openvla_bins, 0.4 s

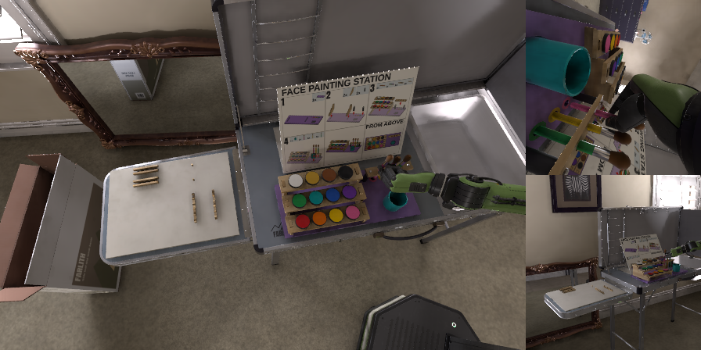R 368 -23 866, -33 -59 73, -93 33 -15, 0, tips 15 35 125, 16 56 126, 7 45 63, -11 43 55. Base. Camera 1691, -2 -41 -91

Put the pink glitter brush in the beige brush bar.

128 129 131 128 128 128 1 128 128 128 128 128 128 128 128 128 128 128 128 128 128 128
